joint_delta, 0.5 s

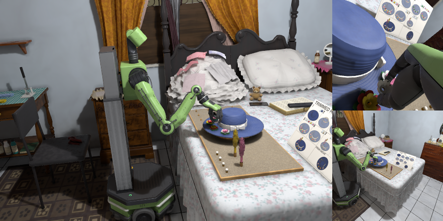R joints 22 26 122 -109 32, 511 -331 141, 5 -10 -99, 82 -57 10, 12, tips 16 27 125, 15 66 125, 7 44 67, -10 41 59. Torso joints 534. Base. Camera 60 -1944 872, 9 93 -36, 99 -12 -7

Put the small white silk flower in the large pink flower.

R469376602496333488t501505499i500494499m500500501r500500500 B500500500
